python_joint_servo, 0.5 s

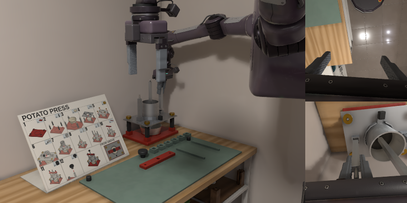R joints 89 49 -116 33 -64 19 107, 581 -594 226, 16 -7 -98, 44 90 1, 15. L joints 167 51 -143 123 -82 41 -165, 377 277 483, 0 0 -100, -78 62 0, 110. Torso joints 927. Base. Camera 144 993 615, 28 -92 -26, -96 -29 -1
right.servo_j([1.561, 0.862, -2.023, 0.582, -1.113, 0.336, 1.863])
right.gripper.move(0.015)
left.servo_j([2.917, 0.894, -2.502, 2.152, -1.425, 0.718, -2.877])
left.gripper.move(0.110)
torso.move(0.927)
base.move(0.000, 0.000, 0.000)

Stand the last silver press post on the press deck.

right.servo_j([1.549, 0.866, -2.014, 0.598, -1.100, 0.315, 1.875])
right.gripper.move(0.000)
